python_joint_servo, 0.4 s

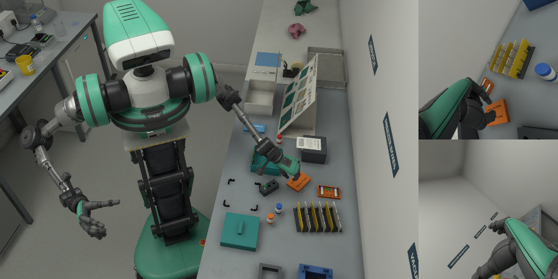R joints -28 55 6 123 38 19 95, 433 -222 392, 42 90 14, 86 -44 26, 96, tips 15 -12 123, 21 106 124, 4 106 125, -13 107 122, -28 104 102. L joints -32 28 21 118 -6 -71 41, 282 515 94, -16 27 -95, -73 -68 -7, 5, tips 15 -32 124, 16 -62 125, 7 -43 74, -10 -40 66, -22 -39 60. Torso joints 444. Base. Camera 1136 -78 1329, -69 19 -70, 30 95 -4
right.servo_j([-0.487, 0.963, 0.097, 2.154, 0.661, 0.332, 1.666])
right.gripper.move(0.096)
right.move_thumb(0.015, -0.012, 0.123)
right.move_index(0.021, 0.106, 0.124)
right.move_middle(0.004, 0.106, 0.125)
right.move_ring(-0.013, 0.107, 0.122)
right.move_little(-0.028, 0.104, 0.102)
left.servo_j([-0.558, 0.491, 0.359, 2.057, -0.098, -1.247, 0.712])
left.gripper.move(0.005)
left.move_thumb(0.015, -0.032, 0.124)
left.move_index(0.016, -0.062, 0.125)
left.move_middle(0.007, -0.043, 0.074)
left.move_ring(-0.010, -0.040, 0.066)
left.move_little(-0.022, -0.039, 0.060)
torso.move(0.444)
base.move(0.000, 0.000, 0.000)

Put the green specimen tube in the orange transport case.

right.servo_j([-0.487, 0.963, 0.095, 2.152, 0.660, 0.334, 1.665])
left.servo_j([-0.615, 0.571, 0.048, 2.225, -0.440, -1.430, 0.609])
left.gripper.move(0.006)
left.move_index(0.015, -0.062, 0.125)
left.move_little(-0.021, -0.039, 0.060)
